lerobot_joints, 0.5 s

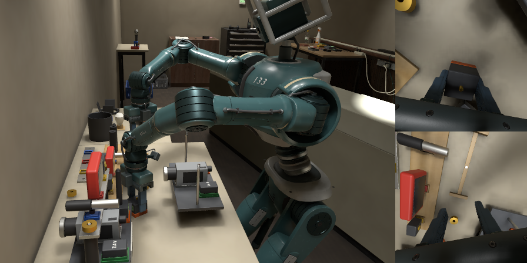R joints 106 41 -112 102 -79 76 119, 461 -179 145, -1 2 -100, -88 -47 0, 50. L joints 99 15 -126 86 103 -58 96, 482 77 30, 0 0 -100, -53 85 0, 46. Torso joints 404. Base. Camera 480 1034 628, -17 -92 -35, -99 17 4
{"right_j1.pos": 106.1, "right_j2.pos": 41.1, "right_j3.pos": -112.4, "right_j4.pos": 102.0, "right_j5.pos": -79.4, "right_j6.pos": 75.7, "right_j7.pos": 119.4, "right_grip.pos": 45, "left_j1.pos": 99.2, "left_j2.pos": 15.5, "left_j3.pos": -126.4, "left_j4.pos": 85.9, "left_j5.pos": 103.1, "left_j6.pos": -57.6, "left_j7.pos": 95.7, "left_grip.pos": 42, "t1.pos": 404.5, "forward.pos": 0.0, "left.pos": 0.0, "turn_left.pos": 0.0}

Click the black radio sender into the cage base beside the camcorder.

{"right_j1.pos": 106.2, "right_j2.pos": 41.2, "right_j3.pos": -112.4, "right_j4.pos": 102.1, "right_j5.pos": -79.4, "right_j6.pos": 75.7, "right_j7.pos": 119.4, "right_grip.pos": 45, "left_j1.pos": 101.8, "left_j2.pos": 16.6, "left_j3.pos": -124.3, "left_j4.pos": 88.7, "left_j5.pos": 103.7, "left_j6.pos": -60.3, "left_j7.pos": 89.6, "left_grip.pos": 31, "t1.pos": 404.6, "forward.pos": -0.2, "left.pos": 0.0, "turn_left.pos": 0.0}
